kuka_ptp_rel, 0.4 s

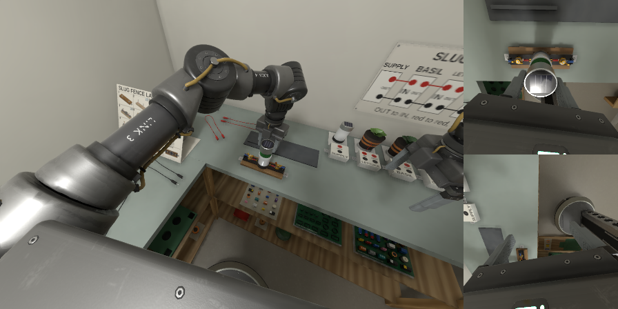R joints 137 49 -126 123 -75 25 -116, 429 -355 270, 0 0 -100, -100 -7 0, 110. L joints 103 -13 -119 52 -72 29 -47, 607 -14 151, 0 0 -100, -39 -92 0, 57. Torso joints 770. Base. Camera 126 19 613, 64 16 -75, 24 -97 0

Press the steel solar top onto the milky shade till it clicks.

L: PTP_REL {A1 -0.64, A2 -0.49, A3 -0.70, A4 -1.42, A5 0.26, A6 0.33, A7 -0.23}
L: GRIP(47.2)
